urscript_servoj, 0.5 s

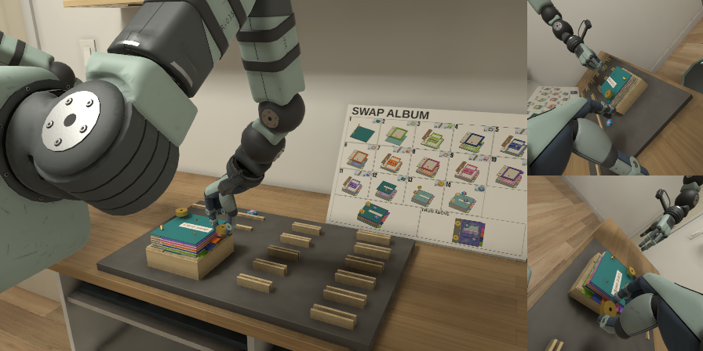R joints 137 5 -3 123 -35 -5 -76, 405 -105 114, 0 0 -100, 26 97 1, 10, tips 13 24 104, 13 55 105, 6 37 53, -8 36 47. L joints 129 43 30 105 16 -37 -109, 458 179 140, 0 -1 -100, 1 100 -1, 81, tips 13 11 103, 20 -89 104, 5 -89 105, -8 -34 55. Torso joints 711. Base. Camera -209 -526 470, 83 45 -33, 47 -88 -3
servoj([2.3837, 0.0953, -0.0575, 2.1539, -0.6163, -0.0885, -1.3208]) # right
rq_move(224) # right
set_thumb([0.013, 0.024, 0.104]) # right
set_index([0.013, 0.055, 0.105]) # right
set_middle([0.006, 0.037, 0.053]) # right
set_ring([-0.008, 0.036, 0.047]) # right
servoj([2.2492, 0.7473, 0.5308, 1.8287, 0.2801, -0.6456, -1.8938]) # left
rq_move(0) # left
set_thumb([0.013, 0.011, 0.103]) # left
set_index([0.020, -0.089, 0.104]) # left
set_middle([0.005, -0.089, 0.105]) # left
set_ring([-0.008, -0.034, 0.055]) # left
set_torso([0.711])
set_base([0.000, 0.000, 0.0000])

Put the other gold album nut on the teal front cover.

servoj([2.4500, -0.1338, 0.2231, 2.1295, -0.5190, 0.0391, -0.9886]) # right
rq_move(255) # right
set_thumb([0.015, 0.035, 0.101]) # right
set_index([0.014, 0.044, 0.102]) # right
servoj([2.2479, 0.7467, 0.5312, 1.8273, 0.2795, -0.6461, -1.8937]) # left
set_middle([0.005, -0.090, 0.105]) # left
set_ring([-0.008, -0.033, 0.055]) # left
set_base([0.000, 0.000, 0.0002])
